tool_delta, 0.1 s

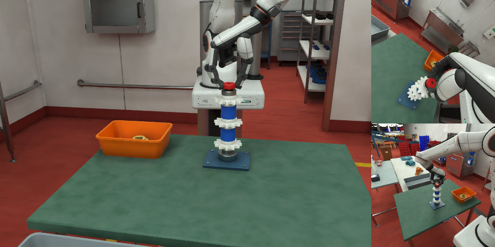R 122 260 1036, 0 100 -2, -98 0 21, 29, tips 17 41 176, 34 90 177, 9 92 178, -15 61 80, -31 60 72. Base. Camera 517, -1 35 94, 100 2 0

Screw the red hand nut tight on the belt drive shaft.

R500500501499498539485t511532489i497487496m499485494r500500500l501500501 B500500500
